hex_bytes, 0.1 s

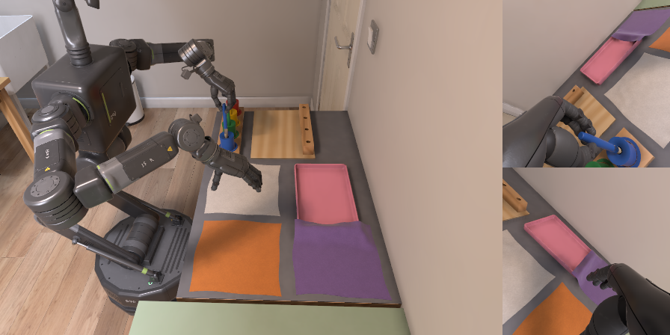R -68 679 688, 0 100 0, 99 0 12, 96, tips 15 -12 123, 21 106 124, 4 106 125, -13 107 122, -28 104 102. L -123 691 1093, 0 100 0, -96 0 28, 4, tips 15 -35 123, 23 -57 125, 6 -52 125, -10 -43 56, -22 -41 51. Base. Camera 891, -2 67 74, 100 4 0

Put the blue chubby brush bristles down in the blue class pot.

800800800800800800000800800800800800800800800800800800800800800800801807838800800800FFF800800800800800800800800800800800800800800800800800800
